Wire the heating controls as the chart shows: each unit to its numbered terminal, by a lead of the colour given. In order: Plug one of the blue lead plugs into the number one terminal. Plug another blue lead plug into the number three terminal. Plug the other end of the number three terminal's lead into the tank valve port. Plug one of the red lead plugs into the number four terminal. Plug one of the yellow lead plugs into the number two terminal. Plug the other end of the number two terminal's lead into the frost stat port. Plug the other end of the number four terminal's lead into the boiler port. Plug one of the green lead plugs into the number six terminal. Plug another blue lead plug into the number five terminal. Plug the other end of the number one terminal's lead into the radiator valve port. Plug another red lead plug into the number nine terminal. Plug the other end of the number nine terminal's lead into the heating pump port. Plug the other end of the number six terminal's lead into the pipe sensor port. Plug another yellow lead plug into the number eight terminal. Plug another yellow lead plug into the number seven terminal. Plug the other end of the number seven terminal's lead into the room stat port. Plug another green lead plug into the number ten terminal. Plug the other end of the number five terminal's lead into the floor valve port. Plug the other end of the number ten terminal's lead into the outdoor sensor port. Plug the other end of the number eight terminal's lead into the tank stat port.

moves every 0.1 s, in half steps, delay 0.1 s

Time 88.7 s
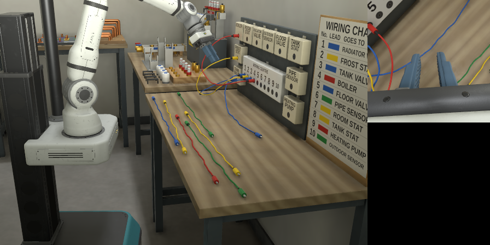C520 R531581647551580467445501416023e424505623

R488558395500534502500
R490558395500534502500
R492558395502536502500
R492560397502536502500
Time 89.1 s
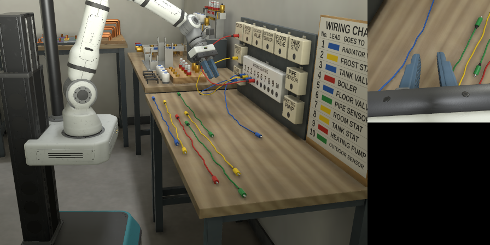C520 R529593625541580457427500432023e427506620

R492562399500536502500
R490562399500536500500
R489560401502536500500
R485562400502534500500
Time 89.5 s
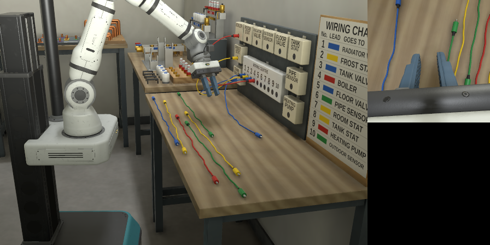C520 R527606605528581449412500453023e434508617

R485564404500534500500
R483560414500528500500
R485552429500522500500
R489532458
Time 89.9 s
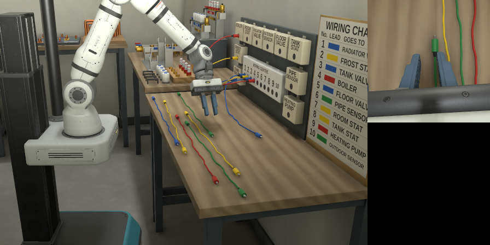C520 R524619586516582445404500473023e443511613

R496512485500504500500
hold
hold
hold
hold
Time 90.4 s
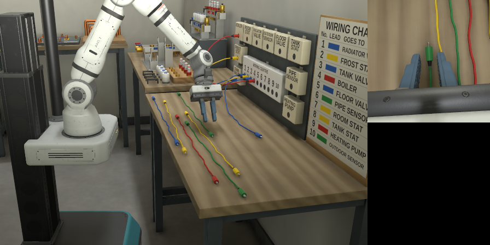C520 R523621582514582444403500476023e445512611

hold
R500498502
hold
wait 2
R506520491500502500500
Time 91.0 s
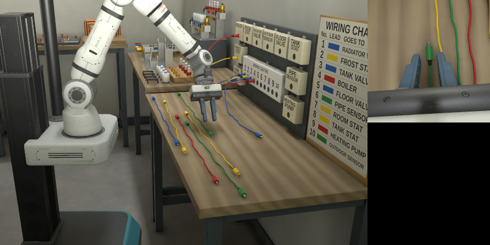C520 R523621583514582444403500476023e445512612

R511540482
R511546482
R506534489
R501528496502502500500
